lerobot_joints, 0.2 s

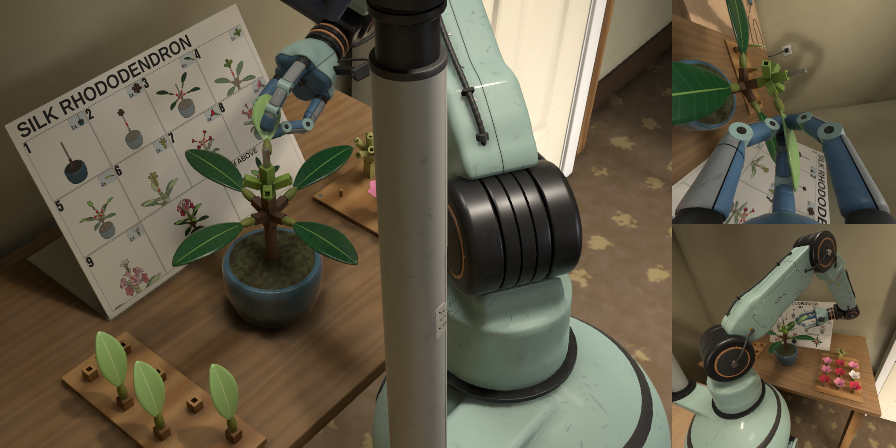R joints 34 49 88 44 106 -109, 401 -80 239, -22 95 -24, 67 33 66, 0, tips 0 -5 146, 8 6 146, -6 3 146. Torso joints 309. Base. Camera -371 667 1016, 49 -56 -66, -75 -66 0
{"j1.pos": 33.9, "j2.pos": 49.3, "j3.pos": 88.3, "j4.pos": 44.5, "j5.pos": 106.1, "j6.pos": -109.2, "grip.pos": 0, "thumb_x.pos": 0.0, "thumb_y.pos": -5.4, "thumb_z.pos": 145.8, "index_x.pos": 8.2, "index_y.pos": 5.7, "index_z.pos": 146.4, "middle_x.pos": -6.0, "middle_y.pos": 2.9, "middle_z.pos": 145.9, "t1.pos": 309.0, "forward.pos": 0.0, "left.pos": 0.0, "turn_left.pos": 0.0}

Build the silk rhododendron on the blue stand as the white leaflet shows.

{"j1.pos": 33.4, "j2.pos": 50.0, "j3.pos": 89.1, "j4.pos": 44.6, "j5.pos": 106.2, "j6.pos": -110.1, "grip.pos": 17, "thumb_x.pos": 0.0, "thumb_y.pos": 15.0, "thumb_z.pos": 132.0, "index_x.pos": -17.8, "index_y.pos": -11.3, "index_z.pos": 125.4, "middle_x.pos": 19.7, "middle_y.pos": -11.5, "middle_z.pos": 124.8, "t1.pos": 309.0, "forward.pos": 0.0, "left.pos": -0.2, "turn_left.pos": 0.0}
